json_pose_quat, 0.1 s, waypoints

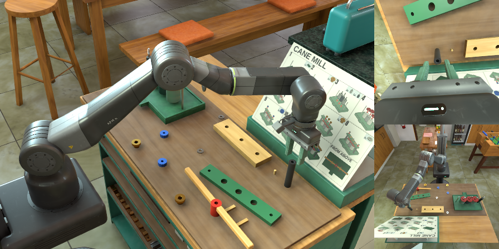R 692 -353 143, 0 0 -100, 0 100 0, 40. Base. Camera -90 -961 1019, 43 65 -63, 84 -54 1
{"arm": {"position": [0.692, -0.353, 0.143], "rotation": [0.001, 0.001, 1.000, 0.000], "gripper": 0.040}, "base": [0.000, 0.000, 0.000]}

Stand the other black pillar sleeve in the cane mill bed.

{"arm": {"position": [0.691, -0.353, 0.144], "rotation": [0.002, -0.004, 1.000, 0.003]}, "base": [0.000, -0.001, 0.001]}
